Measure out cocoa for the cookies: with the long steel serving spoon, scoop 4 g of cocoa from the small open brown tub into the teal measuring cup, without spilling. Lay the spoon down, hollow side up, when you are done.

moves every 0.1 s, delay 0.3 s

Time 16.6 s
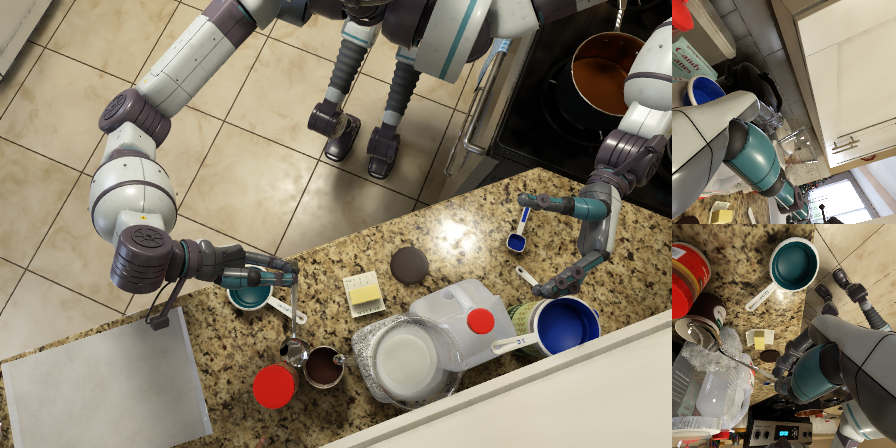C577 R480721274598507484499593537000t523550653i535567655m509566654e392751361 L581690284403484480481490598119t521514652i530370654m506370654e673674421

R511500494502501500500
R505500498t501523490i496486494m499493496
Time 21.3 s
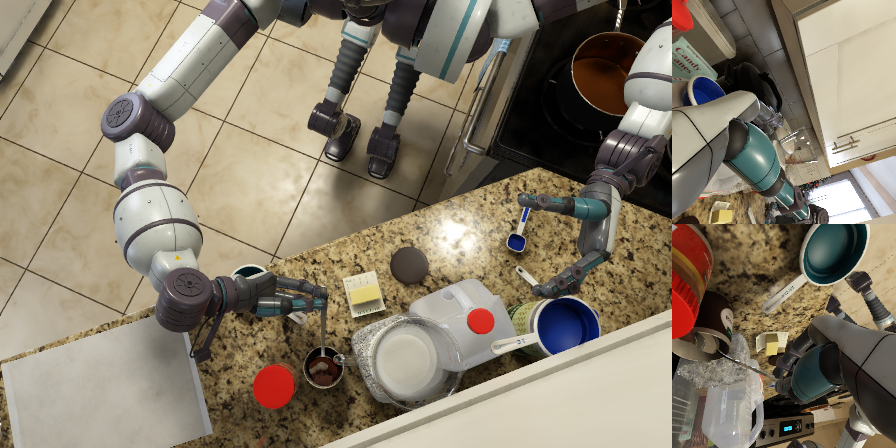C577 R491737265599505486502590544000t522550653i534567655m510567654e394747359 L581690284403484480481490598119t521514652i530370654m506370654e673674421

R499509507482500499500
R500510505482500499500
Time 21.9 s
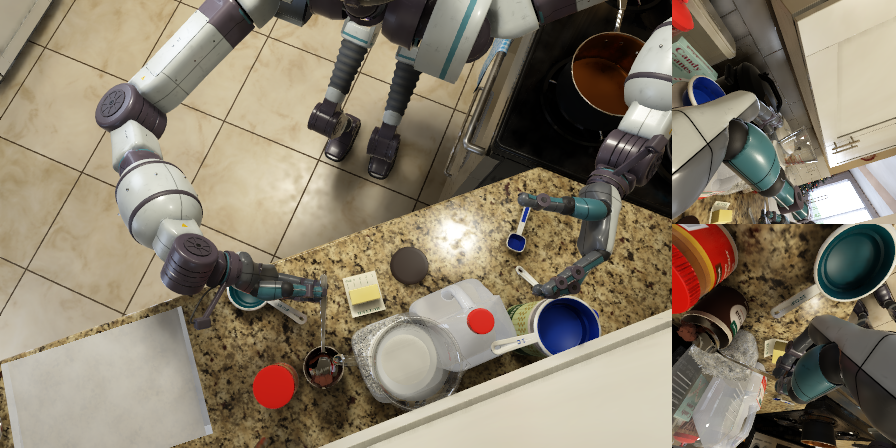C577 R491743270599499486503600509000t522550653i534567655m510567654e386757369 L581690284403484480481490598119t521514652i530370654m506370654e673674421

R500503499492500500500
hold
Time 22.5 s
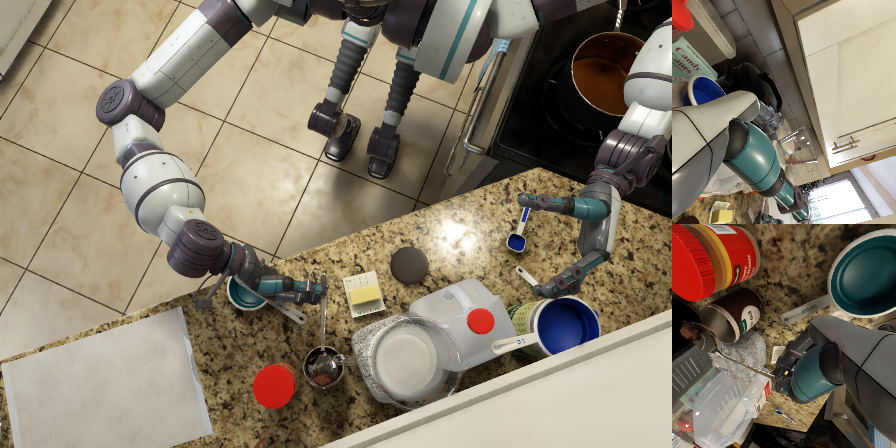C577 R491746270599495486502599485000t522550653i534567655m510567654e382763375 L581690284403484480481490598119t521514652i530370654m506370654e673674421

hold
R500500500499500499500
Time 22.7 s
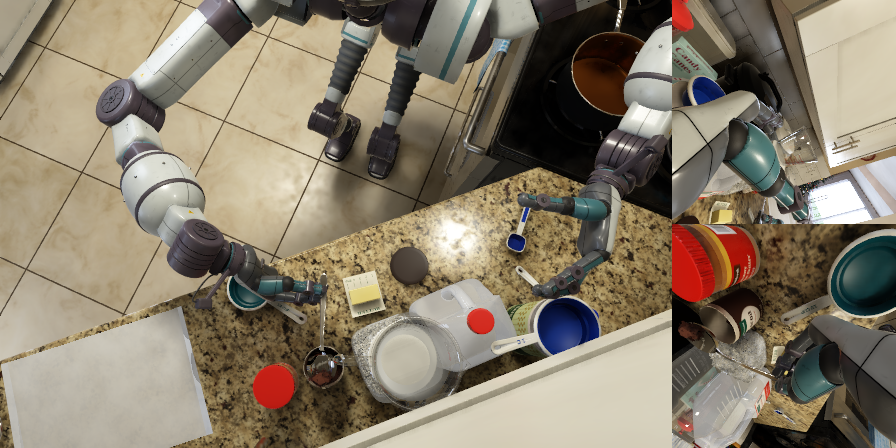C577 R491746270599495486502599485000t522550653i534566654m510567654e382763375 L581690284403484480481490598119t521514652i530370654m506370654e673674421

hold
hold
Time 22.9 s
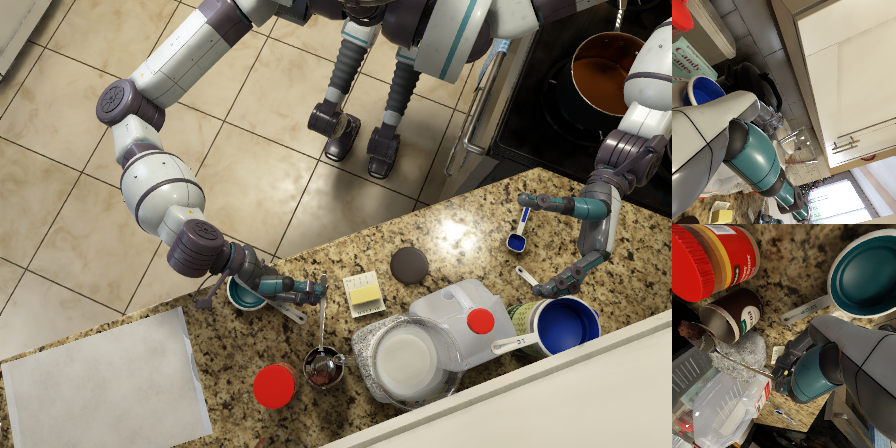C577 R491746270599495486503599485000t522550653i535566654m510567654e382763375 L581690284403484480481490598119t521514652i530370654m506370654e673674421

hold
hold
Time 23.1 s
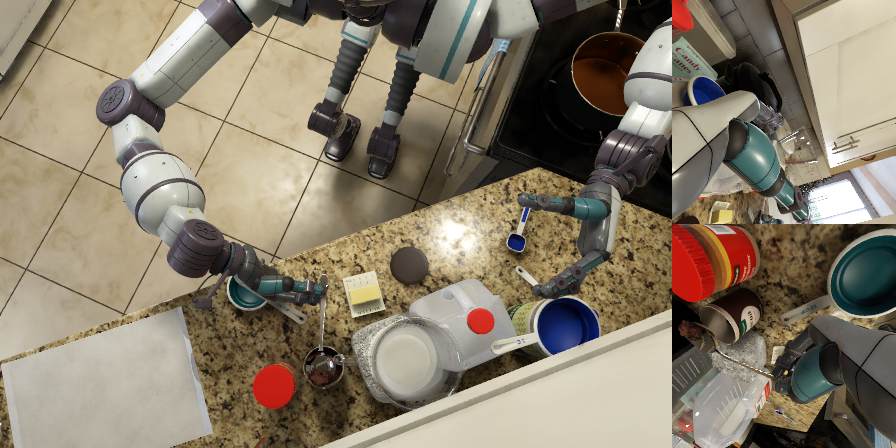C577 R491746270599495486503599485000t522550653i535566654m510567654e382763375 L581690284403484480481490598119t521514652i530370654m506370654e673674421

hold
hold
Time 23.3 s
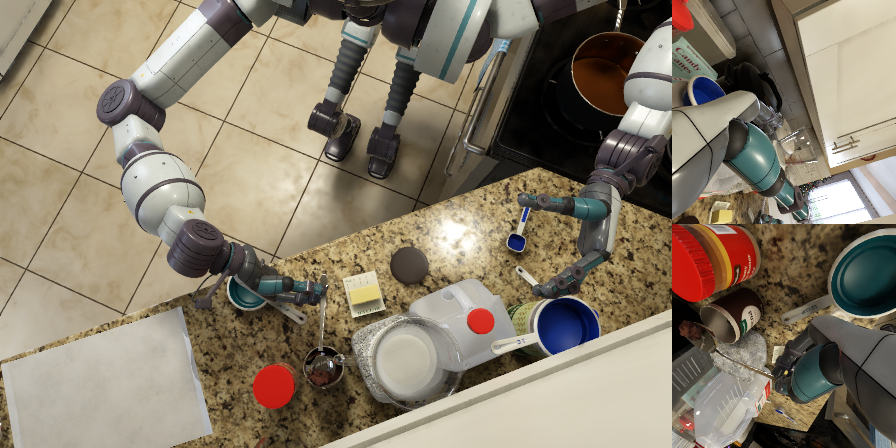C577 R491746270599494486503599485000t522550653i535566654m510567654e382763375 L581690284403484480481490598119t521514652i530370654m506370654e673674421

R497500504500500501500
R493500508
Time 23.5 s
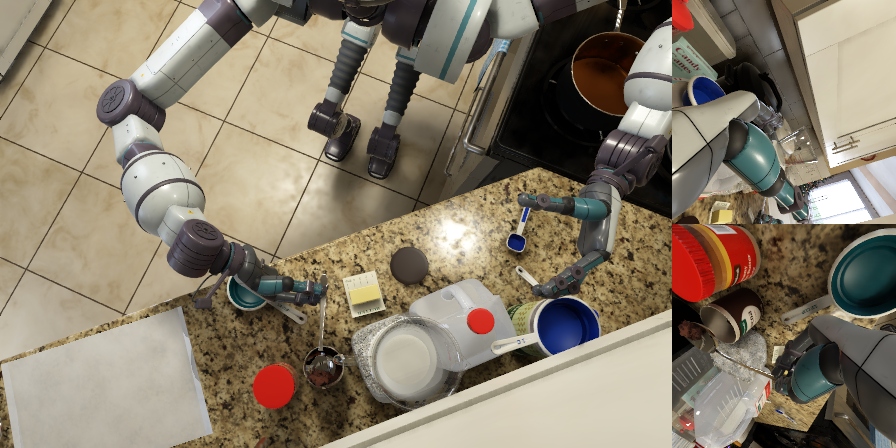C577 R491746270599494486503599485000t522550653i535566654m510567654e382763375 L581690284403484480481490598119t521514652i530370654m506370654e673674421

R486500514500499502500
R480501519501498503500
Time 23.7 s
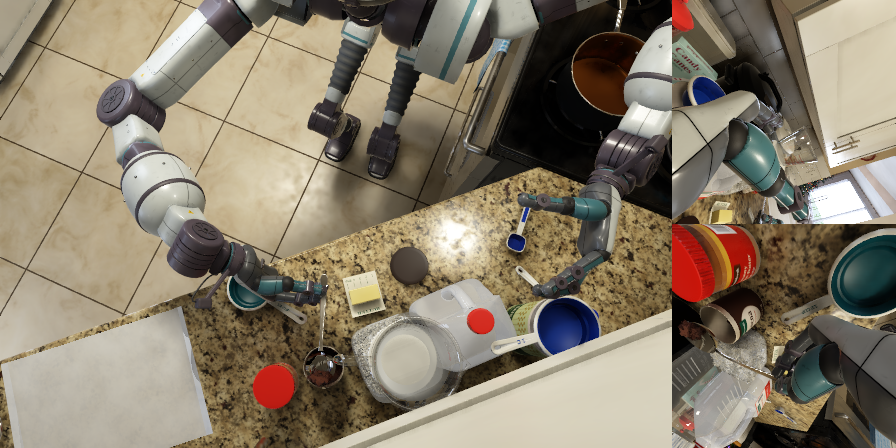C577 R491746270599494486503599485000t522550653i535566654m510567654e382763375 L581690284403484480481490598119t521514652i530370654m506370654e673674421

R476501522502498504500
R476500524502498504500
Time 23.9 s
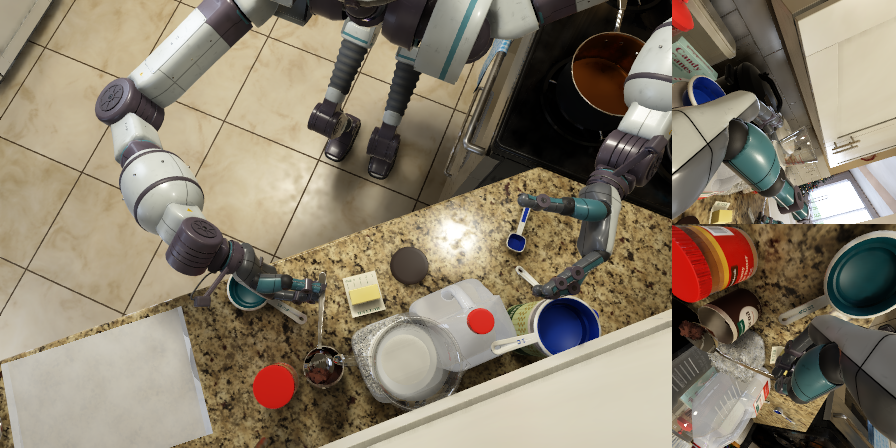C577 R490746272599495486502599485000t522550653i535566654m510567654e381763376 L581690284403484480481490598119t521514652i530370654m506370654e673674421

R478499525503499502500
R480499526504500501500
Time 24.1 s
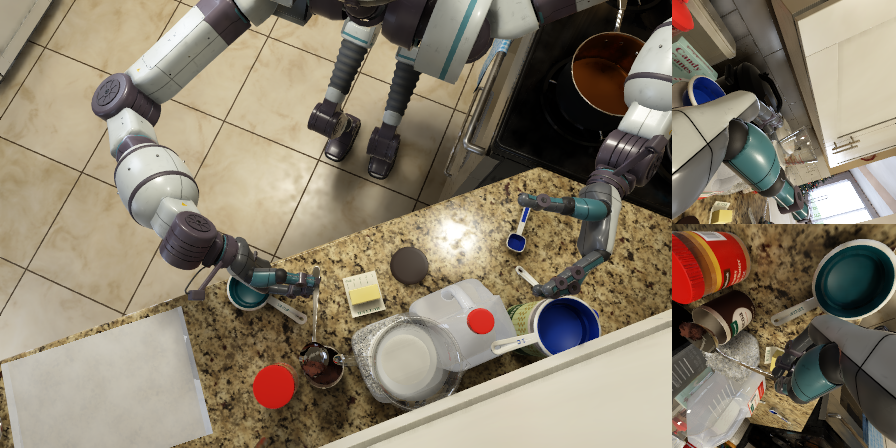C577 R486747276599497487501599486000t522550653i535566654m510567654e379763380 L581690284403484480481490598119t521514652i530370654m506370654e673674421

R481499526505501501500
R482498526506501500500e485492524
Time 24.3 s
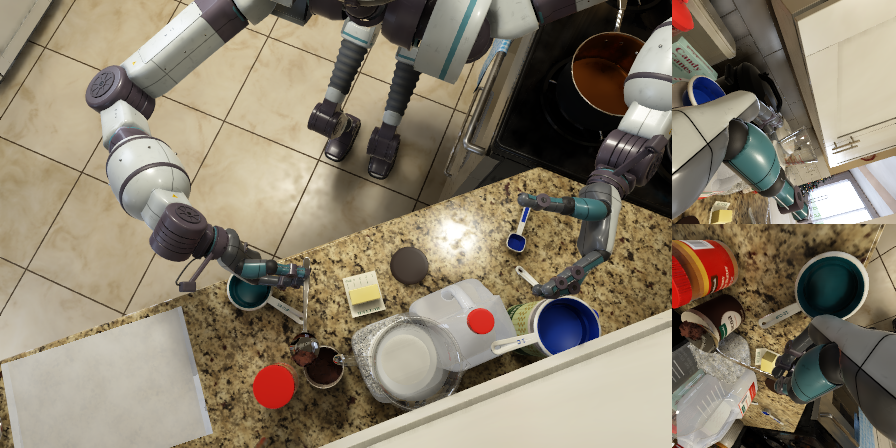C577 R481747280599500488498599488000t522550653i535566654m510567654e375762384 L581690284403484480481490598119t521514652i530370654m506370654e673674421

R482498526506502500500
R482498526506502500500
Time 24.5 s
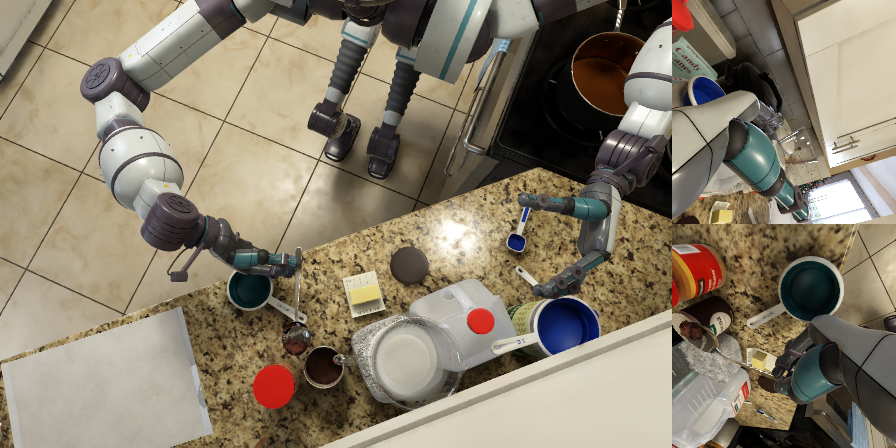C577 R477747286599501487497600490000t522550653i535566654m510567654e372761389 L581690284403484480481490598119t521514652i530370654m506370654e673674421

R483498525506501500500
R483497525507501499500
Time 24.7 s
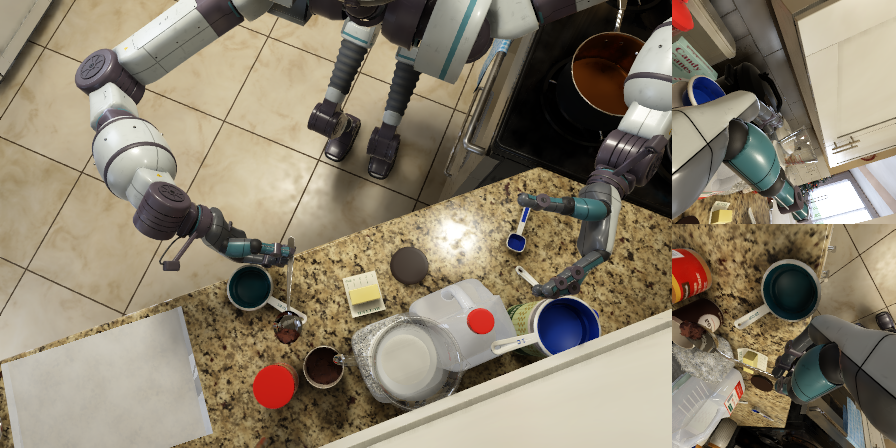C577 R473747291599502486497600495000t522550653i535566654m510567654e369760394 L580690284403484480481490598119t521514652i530370654m506370654e673674421

R482497524507501500500
R482498525506502500500
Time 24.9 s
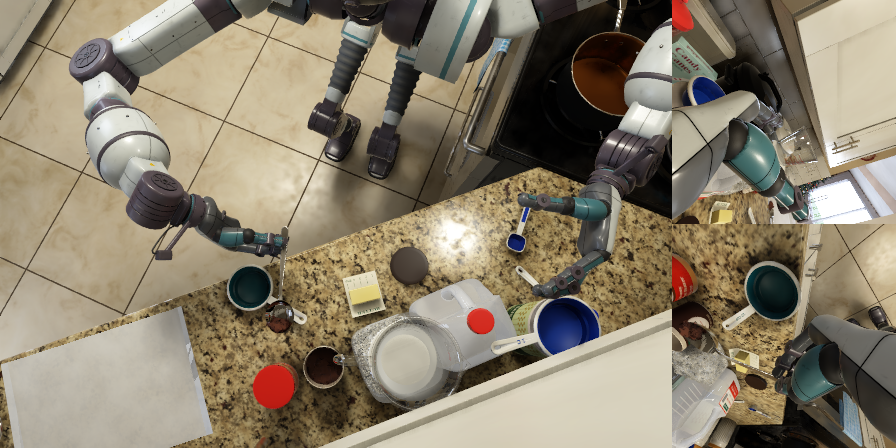C577 R470746296599503484497600499000t522550653i535566654m510567654e366759399 L581690284403484480481490598119t521514652i530370654m506370654e673674421

R483497525506502500500
R483497524507502499500
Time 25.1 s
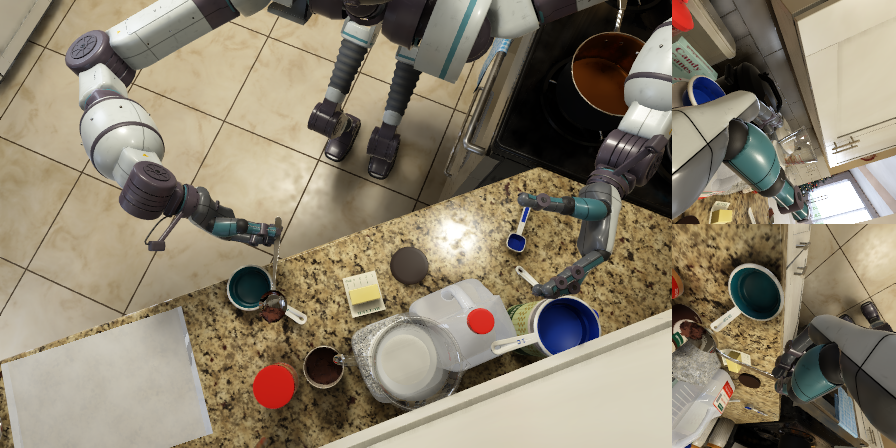C577 R466746301599503483498600504000t522550653i535566654m510567654e364758404 L581690284403484480481490598119t521514652i530370654m506370654e673674421

R485495521508502499500
R488494517510503499500
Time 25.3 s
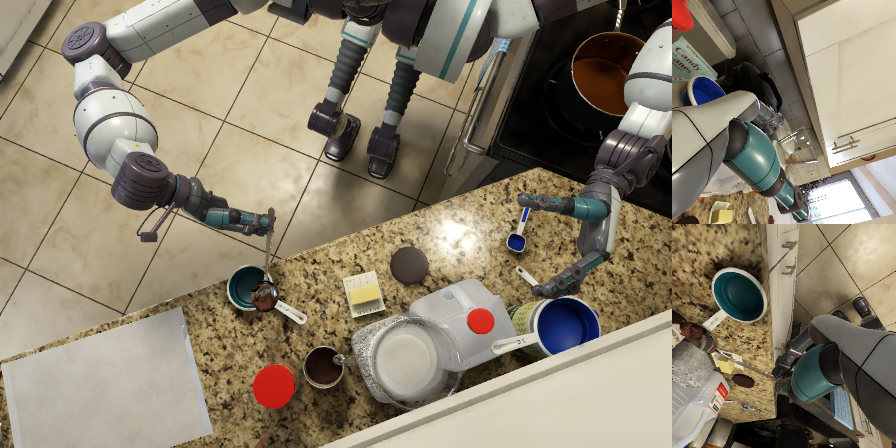C577 R463745306598504482498600509000t522550653i535566654m510567654e362757409 L581690284403484480481490598119t521514652i530370654m506370654e673674421

R495488509515504498500
R502482500520506496500e501486487
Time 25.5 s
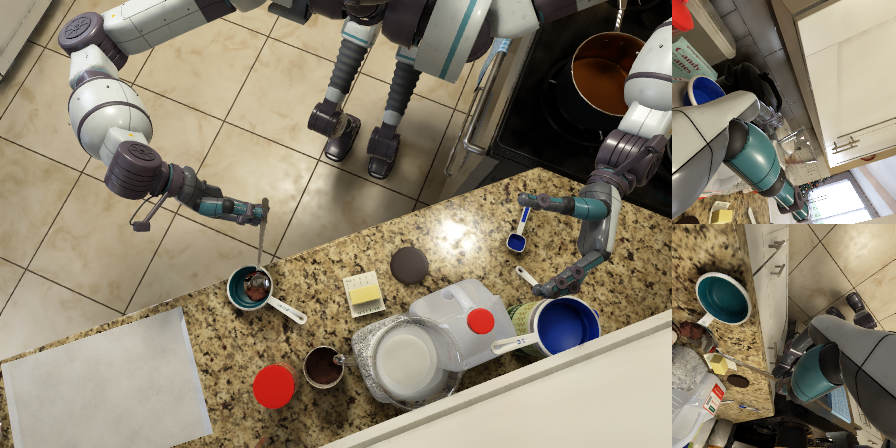C577 R459745311598504480499599513000t522550653i535566654m510567654e360756414 L581690284403484480481490598119t521514652i530370654m506370654e673674421

R508478491524507495500e505484475
R510477485526508495500
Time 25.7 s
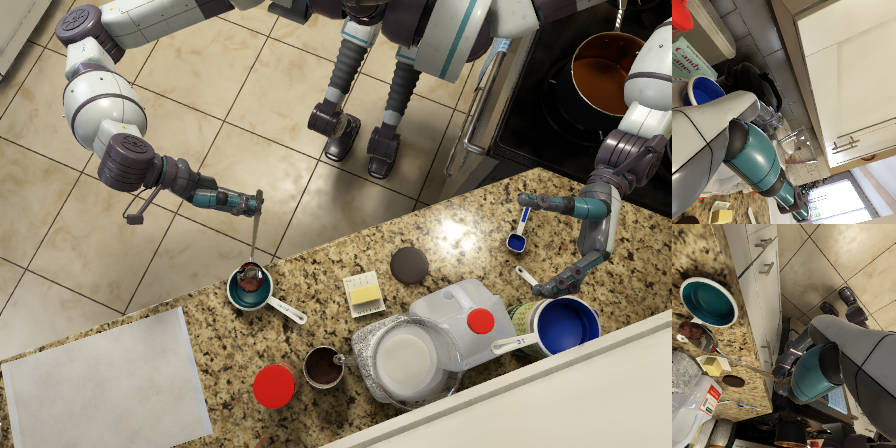C577 R457744315597505478500598520000t522550653i535566654m510567654e358754417 L580690284403484480481490598119t521514652i530370654m506370654e673674421

R510477480527509495500
R507479477527509494500
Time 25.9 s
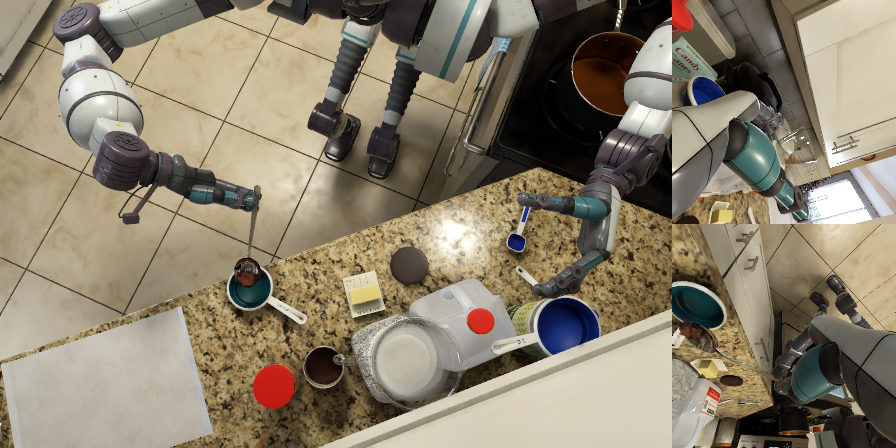C577 R457740316597505475504594533000t522550653i535566654m510567654e358752416 L580690284403484480481490598119t521514652i530370654m506370654e673674421

R503480475526508492500
R500482473524508491500
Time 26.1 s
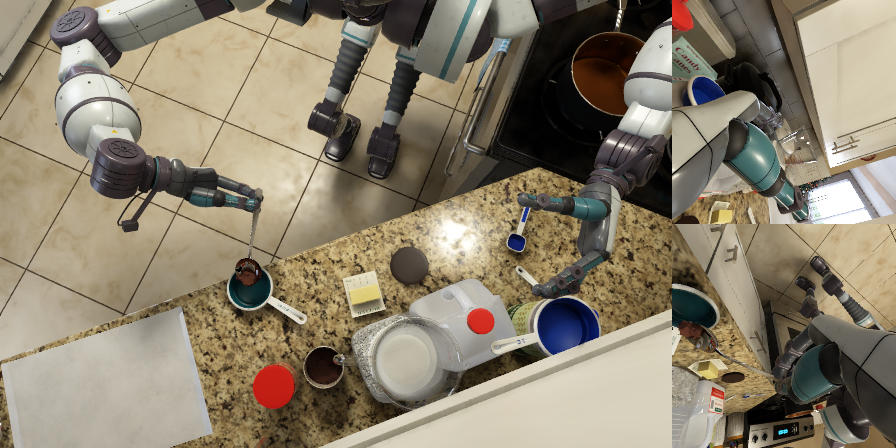C577 R458736313595507470509586549000t522550653i535566654m510567654e360749410 L580690284403484480481490598119t521514652i530370654m506370654e673674421

R498485471524508490500
R496486470524508490500e510495479
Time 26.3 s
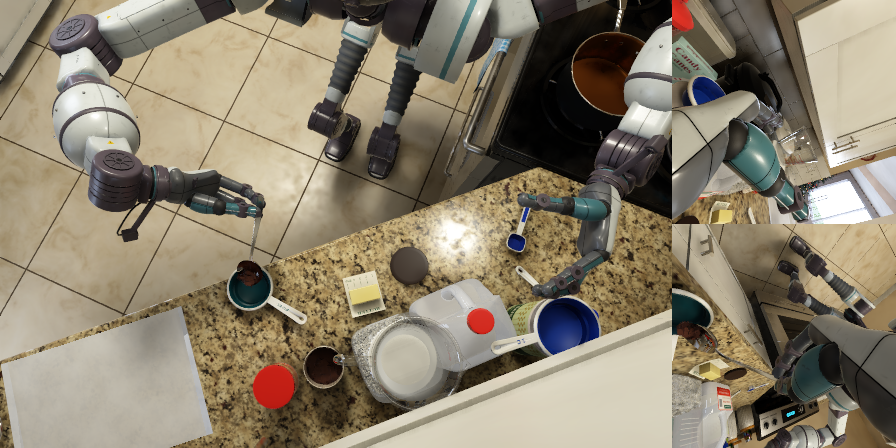C577 R460732308593509465517575564000t522550653i535566654m510567654e362746403 L581690284403484480481490598119t521514652i530370654m506370654e673674421

R494489469524508490500
R491491468523507490500
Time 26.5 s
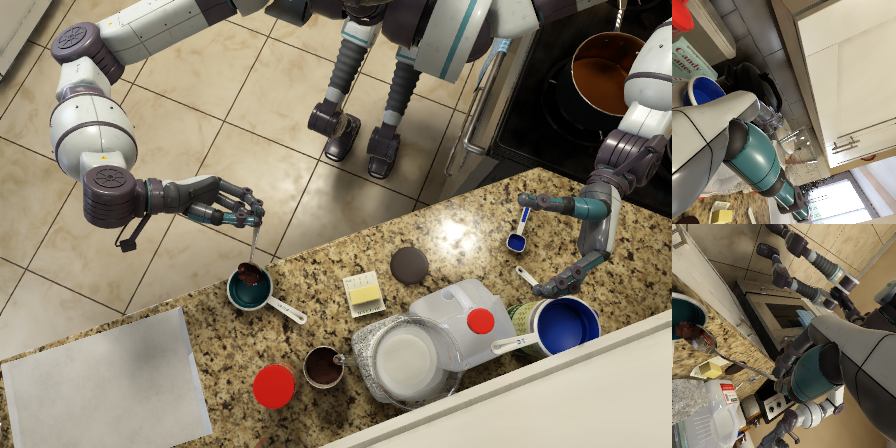C577 R460728302592510462525561575000t522550653i535566654m510567654e364745398 L581690284403484480481490598119t521514652i530370654m506370654e673674421

R488493468522506489500
R486495468521505488500
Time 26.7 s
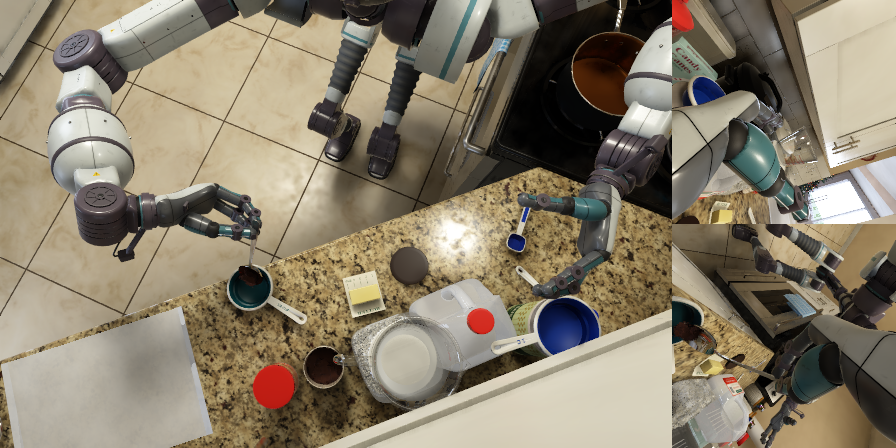C577 R459725296590510459533545583000t522550653i535566654m510567654e366744393 L581690284403484480481490598119t521514652i530370654m506370654e673674421

R486497469520505488500
R486499471519505489500
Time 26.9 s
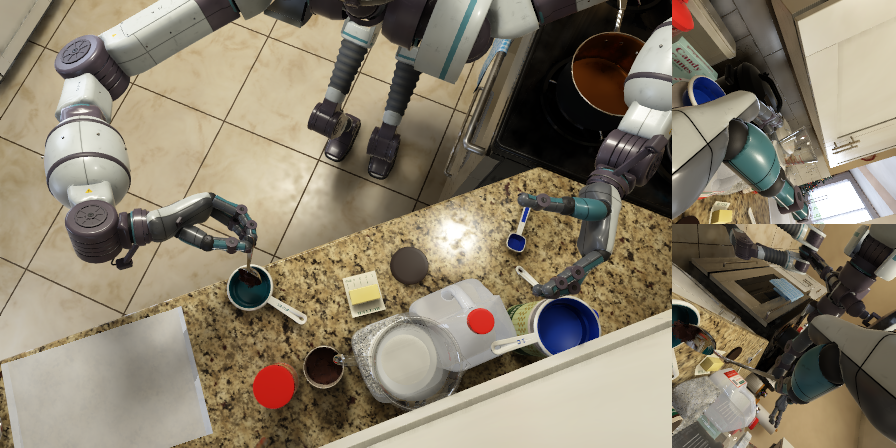C577 R457723290589511456540528587000t522550653i535566654m510567654e369744389 L581690284403484480481490598119t521514652i530370654m506370654e673674421

R489500479514504492500
R493501486509502494500
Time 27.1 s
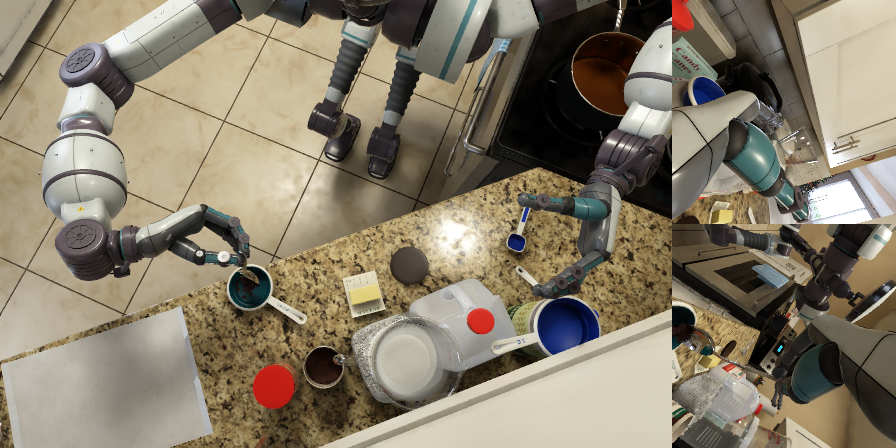C577 R454722283588511455544511589000t522550653i535566654m510567655e371745384 L581690284403484480481490598119t521514652i530370654m506370654e673674421

R496501494504501497500
hold
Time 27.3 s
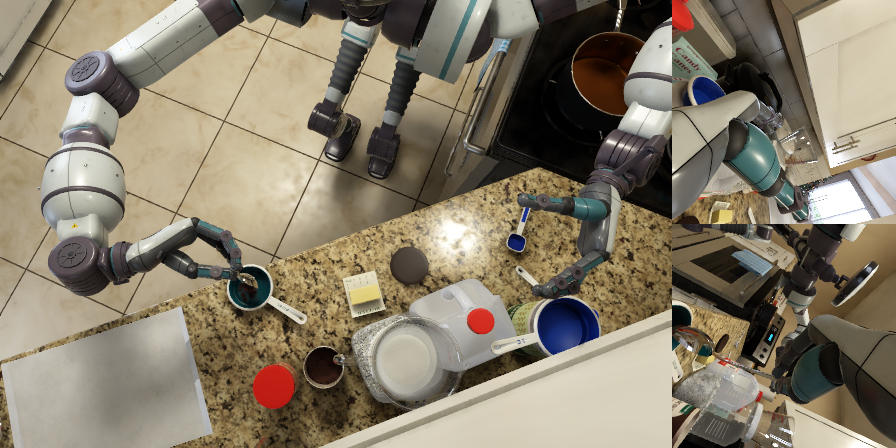C577 R451722277588510453547495588000t522550653i535566654m510568655e374746381 L581690284403484480481490598119t521514652i530370654m506370654e673674421

R500500500500501500500
hold
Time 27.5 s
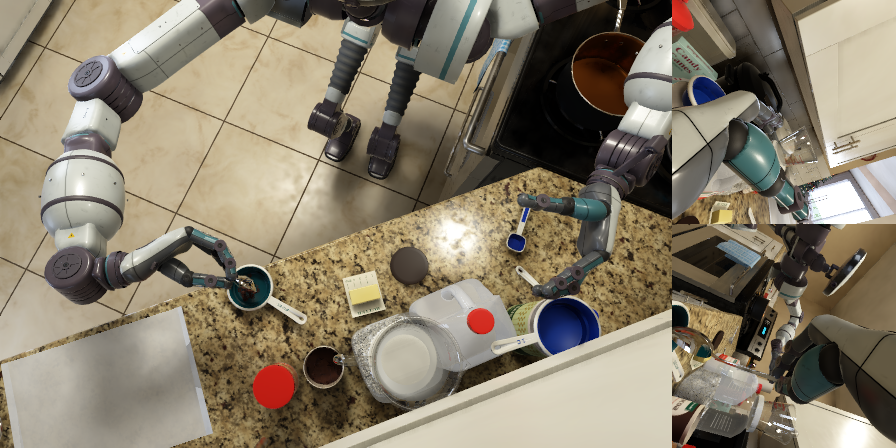C577 R449722274588510453548487587000t522550653i535565654m510568655e375747379 L581690284403484480481490598119t521514652i530370654m506370654e673674421

hold
R501497501498499501500
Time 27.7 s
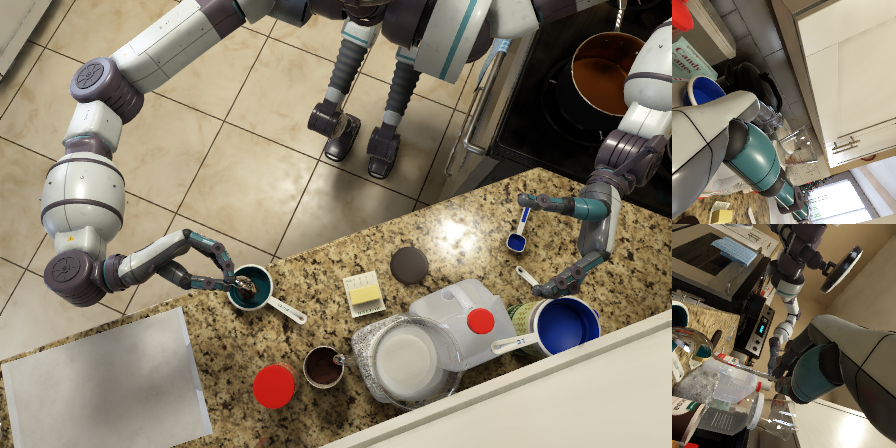C577 R449722273588510453548485586000t522550653i535565654m510568655e376747379 L581690284403484480481490598119t521514652i530370654m506370654e673674421

R501493501495497502500t502522491
R502488502490494503500
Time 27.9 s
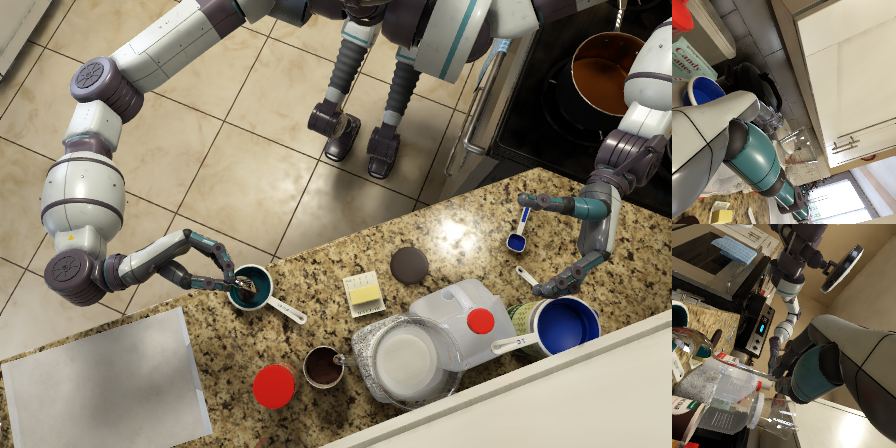C577 R449722273587510452549485586000t522550653i535565654m510568655e375747379 L581690284403484480481490598119t521514652i530370654m506370654e673674421

R502487502485492505500
R501490501481490507500e510482485
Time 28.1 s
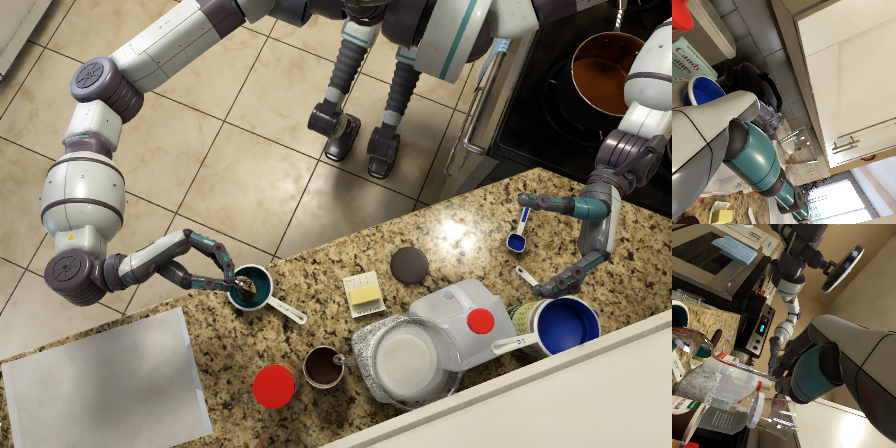C577 R449722273588510453548486586000t522550653i535565654m510568655e375747379 L581690284403484480481490598119t521514652i530370654m506370654e673674421

R499495499478489508500
R498503496476487508500
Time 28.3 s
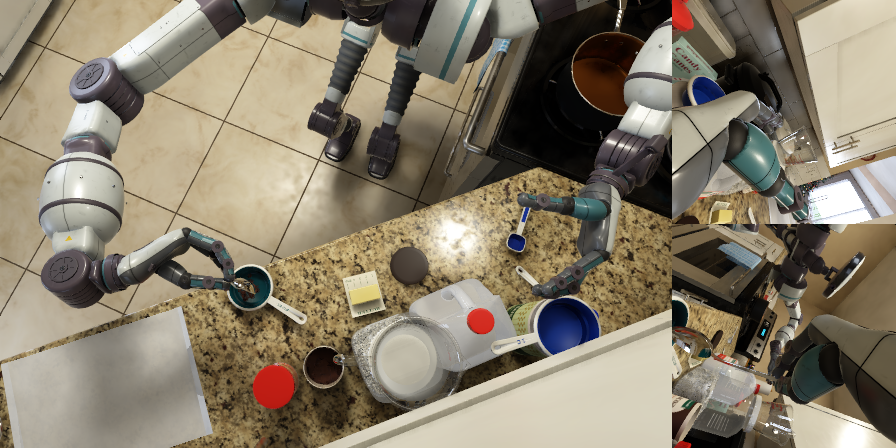C577 R449720274589509455545492589000t522550653i535565654m510568655e377746377 L580690284403484480481490598119t521514652i530370654m506370654e673674421

R496509494475486509500
R494514493474486509500
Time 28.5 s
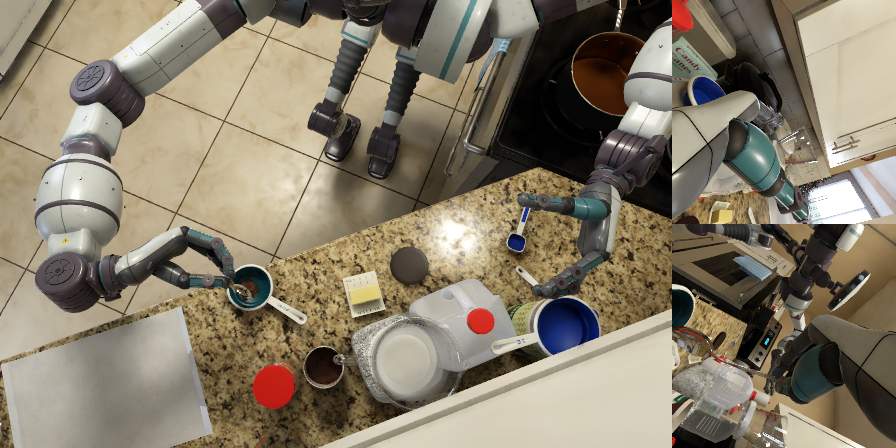C577 R450717275591507460539506592000t522550653i535565654m510568655e378742374 L581690284403484480481490598119t521514652i530370654m506370654e673674421

R492516492474487509500
R490519492474487509500e508488491
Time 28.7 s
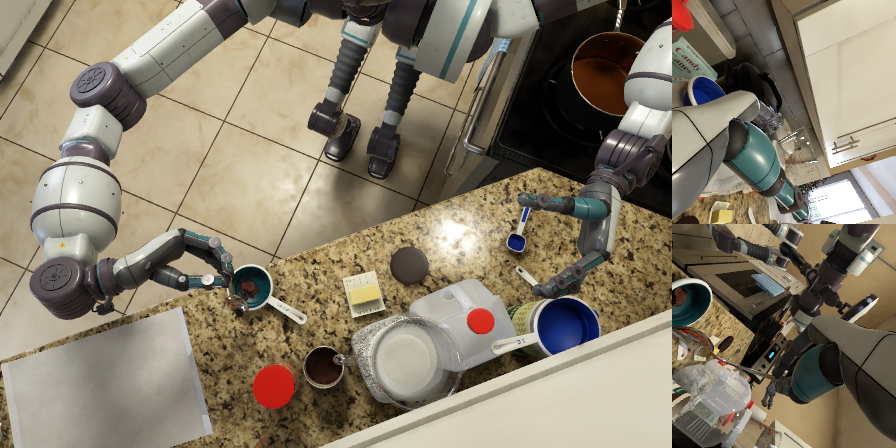C577 R449717274594506467531524592000t522550653i535565654m510568655e381740371 L581690284403484480481490598119t521514652i530370654m506370654e673674421

R489522491474487510500e503480496
R487527490474487510500e498475502
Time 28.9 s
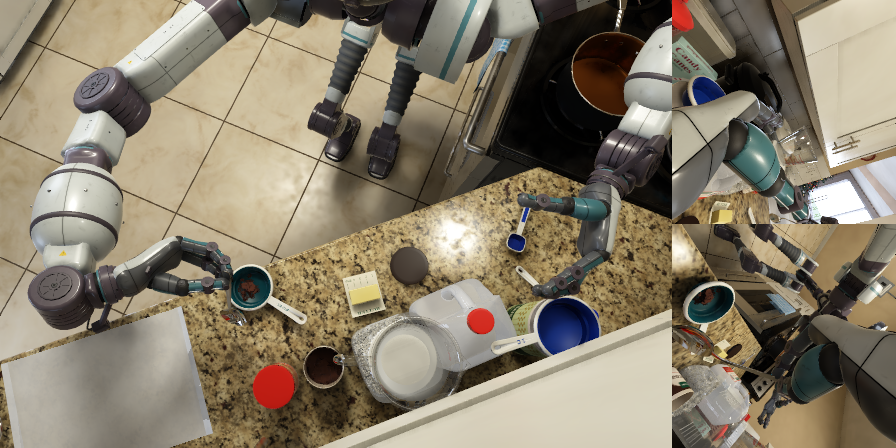C577 R448720273597507476519542589000t522550653i535566654m510568655e384738367 L580690284403484480481490598119t521514652i530370654m506370654e673674421

R486531489475487509500e497476503
R484535488475487509500e497484503
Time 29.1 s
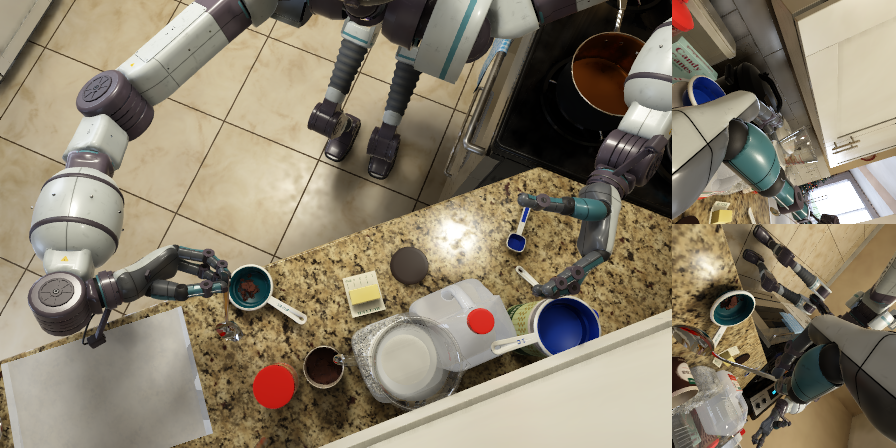C577 R446724272598509483509558581000t522550653i535566654m510568655e386736365 L581690284403484480481490598119t521514652i530370654m506370654e673674421

R483537486475488509500e497494503
R481539483475488509500
